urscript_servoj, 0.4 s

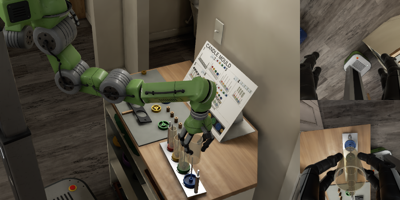R joints 54 16 61 30 127 139 -92, 389 -616 213, 0 1 -100, -97 26 1, 30, tips 19 -22 146, 18 24 146, -18 25 146, -18 -24 146. L joints 45 -20 91 48 105 165 -172, 363 478 250, 0 0 -100, 61 -79 0, 126, tips 18 74 147, 18 -74 147, -18 -74 147, -18 74 147. Torso joints 843. Base. Camera -302 -1359 1200, 44 66 -61, 83 -55 0
servoj([0.9366, 0.2870, 1.0668, 0.5266, 2.2210, 2.4177, -1.5985]) # right
rq_move(194) # right
set_thumb([0.019, -0.022, 0.146]) # right
set_index([0.018, 0.024, 0.146]) # right
set_middle([-0.018, 0.025, 0.146]) # right
set_ring([-0.018, -0.024, 0.146]) # right
servoj([0.7851, -0.3543, 1.5841, 0.8307, 1.8320, 2.8755, -3.0062]) # left
rq_move(0) # left
set_thumb([0.018, 0.074, 0.147]) # left
set_index([0.018, -0.074, 0.147]) # left
set_middle([-0.018, -0.074, 0.147]) # left
set_ring([-0.018, 0.074, 0.147]) # left
set_torso([0.843])
set_base([0.000, 0.000, 0.0000])

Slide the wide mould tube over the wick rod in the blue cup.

servoj([0.9357, 0.2708, 0.8155, 0.6418, 2.3996, 2.1486, -1.4206]) # right
rq_move(225) # right
set_thumb([0.019, -0.013, 0.143]) # right
set_index([0.018, 0.010, 0.142]) # right
set_middle([-0.018, 0.011, 0.142]) # right
set_ring([-0.018, -0.010, 0.142]) # right
servoj([0.7853, -0.3554, 1.5843, 0.8320, 1.8322, 2.8746, -3.0064]) # left
set_base([0.000, 0.000, -0.0003])
